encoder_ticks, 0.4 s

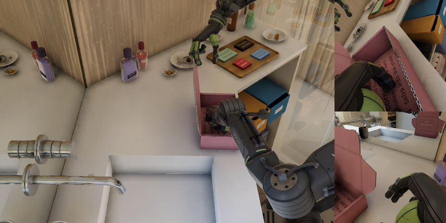R joints 97 60 -123 84 -17 38 139, 509 -242 975, -21 58 -79, 88 46 10, 45, tips 15 17 124, 24 77 125, 6 77 125, -10 40 66, -22 39 59. L joints 62 32 -84 100 69 -47 -13, 433 3 868, 7 0 -100, -21 98 -1, 37, tips 15 -22 124, 24 -74 125, 6 -74 125, -10 -40 65, -21 -39 58. Torso joints 469. Base. Camera 456 831 1715, 13 -72 -68, -98 -18 0
3152,2735,648,3003,1856,2477,3626,45,15,17,124,24,77,125,6,77,125,-10,40,66,-22,39,59,2750,2416,1089,3190,2831,1513,1897,37,15,-22,124,24,-74,125,6,-74,125,-10,-40,65,-21,-39,58,469,0,0,2048

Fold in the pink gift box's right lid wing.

3128,2639,643,2942,1927,2354,3764,45,15,17,124,24,77,125,6,77,125,-10,40,66,-21,39,59,2738,2415,1079,3176,2824,1519,1889,39,15,-20,124,24,-74,126,6,-74,125,-10,-40,65,-21,-39,58,469,0,0,2048
